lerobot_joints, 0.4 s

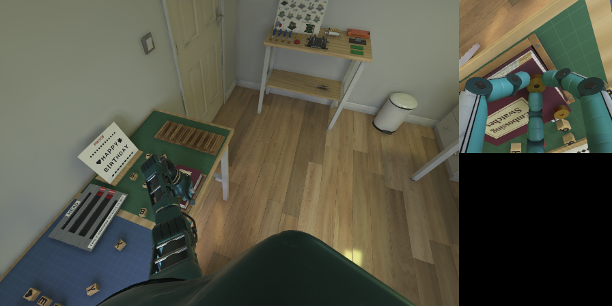R joints 26 33 55 -31 -98 -75, 481 -241 70, 9 10 -99, 68 72 13, 18, tips 0 -16 152, 16 9 152, -15 9 152. Torso joints 831. Base. Head -52 52. Camera 77 -59 870, 39 -49 -78, -78 -62 0
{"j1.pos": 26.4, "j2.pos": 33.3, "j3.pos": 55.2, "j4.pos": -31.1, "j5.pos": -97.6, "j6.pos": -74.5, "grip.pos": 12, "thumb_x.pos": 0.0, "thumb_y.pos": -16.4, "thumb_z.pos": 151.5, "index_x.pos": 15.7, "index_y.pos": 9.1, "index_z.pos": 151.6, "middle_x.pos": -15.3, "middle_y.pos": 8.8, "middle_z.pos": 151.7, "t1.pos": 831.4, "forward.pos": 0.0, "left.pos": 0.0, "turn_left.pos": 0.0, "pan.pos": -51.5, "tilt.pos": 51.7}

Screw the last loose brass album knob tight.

{"j1.pos": 29.2, "j2.pos": 41.7, "j3.pos": 39.2, "j4.pos": -11.7, "j5.pos": -111.5, "j6.pos": -22.1, "grip.pos": 2, "thumb_x.pos": 0.0, "thumb_y.pos": -5.1, "thumb_z.pos": 145.8, "index_x.pos": 0.6, "index_y.pos": 0.0, "index_z.pos": 142.7, "middle_x.pos": 0.3, "middle_y.pos": 0.1, "middle_z.pos": 143.0, "t1.pos": 831.4, "forward.pos": 0.0, "left.pos": 0.0, "turn_left.pos": 0.0, "pan.pos": -51.5, "tilt.pos": 51.7}
